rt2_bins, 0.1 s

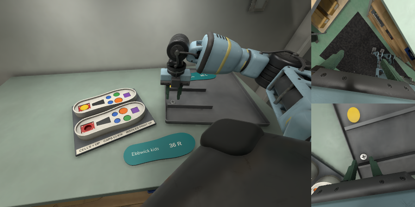R 466 -402 47, -1 0 -100, -71 -71 1, 36. L 359 480 320, 0 0 -100, 0 -100 0, 110. Base. Head -41 44. Camera 187 -55 422, 54 -48 -69, -66 -75 0

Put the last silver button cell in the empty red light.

0 128 127 123 128 128 128 176 128 128 128 128 128 128 0 128 128 128 128 128
